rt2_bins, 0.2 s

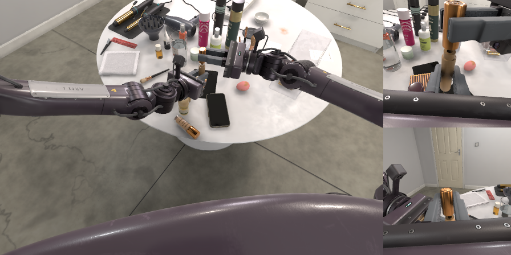R 599 -138 1005, 42 91 0, 91 -42 0, 20. L 601 -137 923, 66 -67 -34, -71 -71 0, 19. Camera 123 -14 1401, 50 -9 -86, -18 -98 0

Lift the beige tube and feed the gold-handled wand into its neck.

0 128 127 123 128 128 128 222 128 128 128 128 128 128 224
